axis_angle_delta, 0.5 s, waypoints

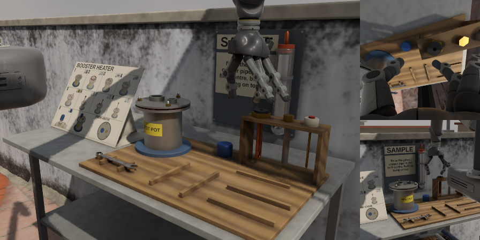R 733 -32 218, 0 0 -100, -19 -98 0, 71, tips 0 -53 176, 30 121 160, 0 42 178, -30 125 157. Base. Camera -30 -565 385, 67 70 -26, 72 -69 0

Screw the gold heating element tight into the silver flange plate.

position: 2.0 -4.5 -0.7; rotation: 0.01 -0.01 1.00 17.5; gripper: 6.0; thumb: 0.0 0.9 0.0; index: 0.0 0.4 -0.3; middle: 0.0 -0.3 0.0; ring: 0.0 -0.1 0.0
base: 0.0 0.0 0.0
